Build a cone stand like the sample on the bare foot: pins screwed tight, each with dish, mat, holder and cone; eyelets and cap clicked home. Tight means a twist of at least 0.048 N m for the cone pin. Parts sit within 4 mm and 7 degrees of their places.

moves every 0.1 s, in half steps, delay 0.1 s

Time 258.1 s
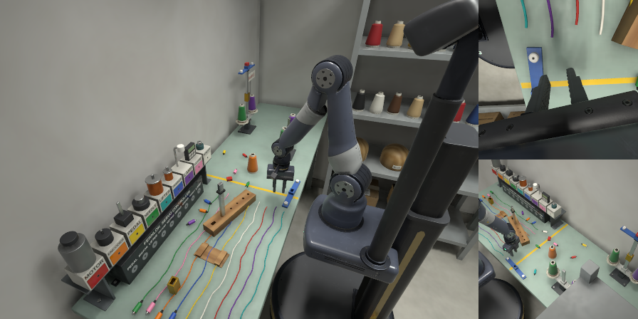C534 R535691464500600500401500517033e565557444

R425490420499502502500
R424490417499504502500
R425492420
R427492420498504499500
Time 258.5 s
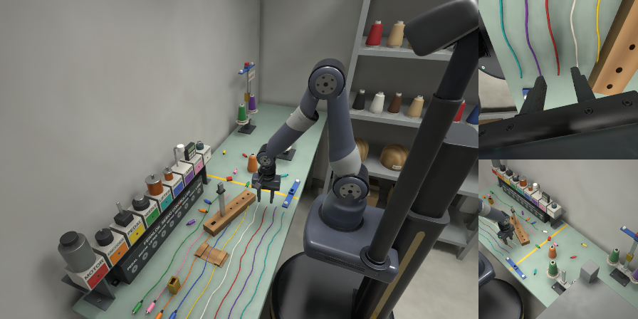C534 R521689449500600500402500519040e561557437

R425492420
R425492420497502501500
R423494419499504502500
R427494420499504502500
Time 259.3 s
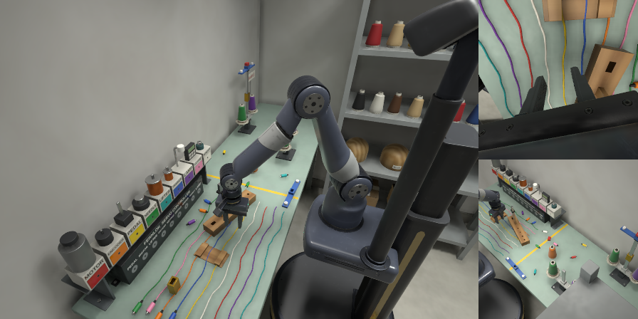C534 R488686413500600500403500523040e545564422

R429496421500504500500
R427496420
R429496421499502502500
R429496421499504502500
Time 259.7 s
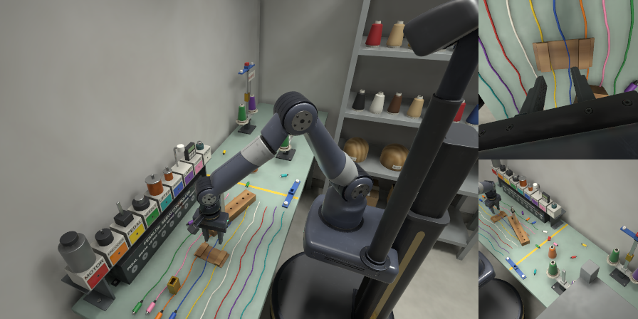C534 R472686396501600500403501525040e536572413

R428498423
R427500420497502501500
R427502420497502501500
R431506424499504502500
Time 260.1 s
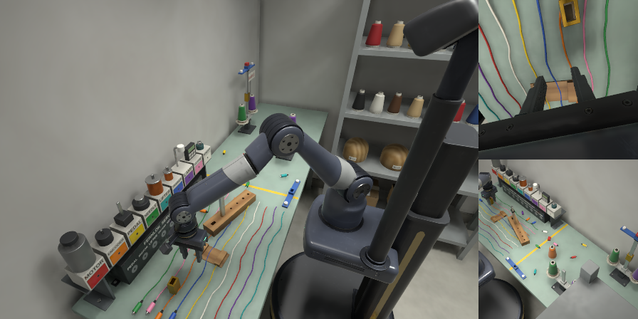C534 R456686378501600499404501528040e526583404

R440510436
R458514455
R475514472
R489508489
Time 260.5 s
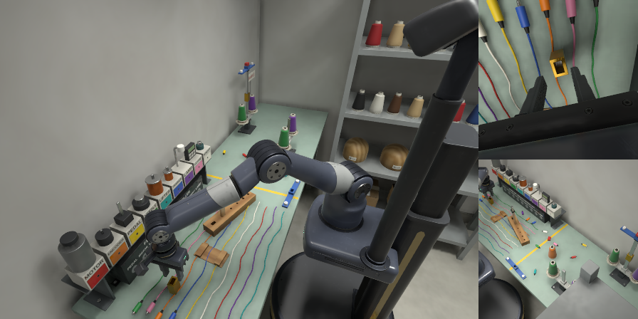C534 R444689365500600500404501529040e517601396

R497502497500502500500
hold
hold
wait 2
R503496503
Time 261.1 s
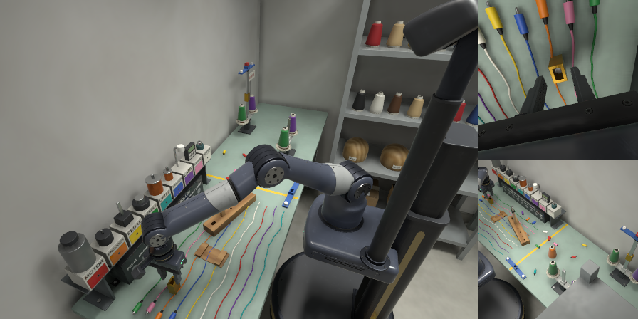C534 R443689365501600500405501530040e516602395

hold
R504496502
hold
hold
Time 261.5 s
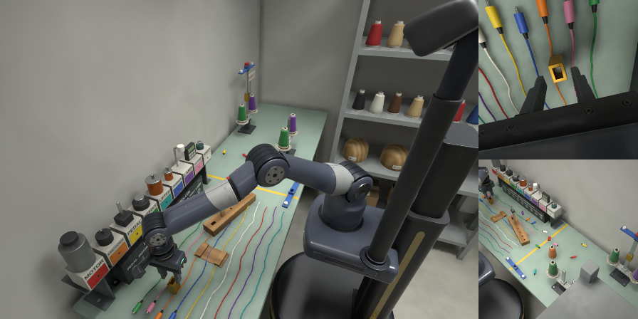C534 R443689365501600500405501530040e517602395

hold
R501520503
R501542503
R502546501
R502534501
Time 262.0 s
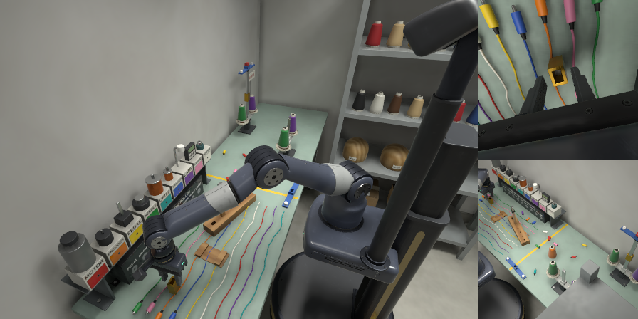C534 R443695365501600500405501530040e515605395

R502516501
hold
R502498501
R502498501499500502460
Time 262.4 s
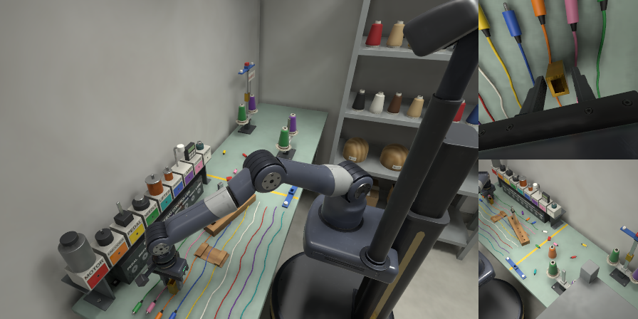C534 R443699365501600500405501530040e515606395

hold
hold
hold
hold
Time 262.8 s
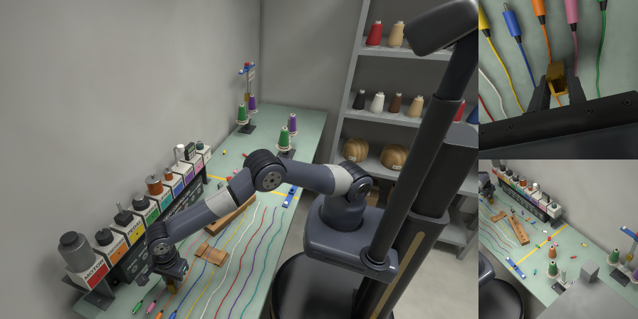C534 R443699365500600499405500530024e515606395

hold
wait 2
R510482508
R522464520
R540448540
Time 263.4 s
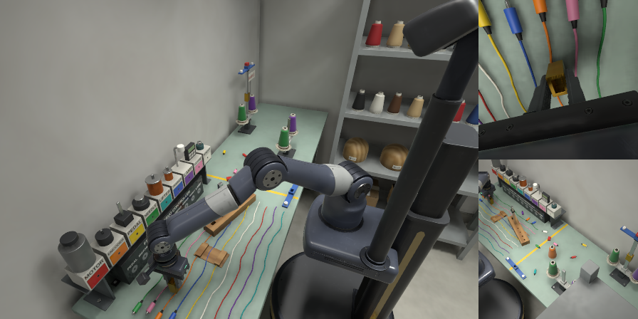C534 R444697366500600499405500530024e515604395

R556444558
R565446568
R569448574501500498500
R569450576
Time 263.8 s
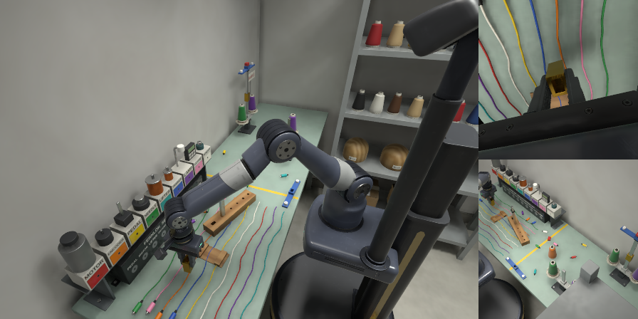C534 R458685381500600499405500530024e527582404

R568452577
R569454580500502500500
R567456579
R567456579501502498500
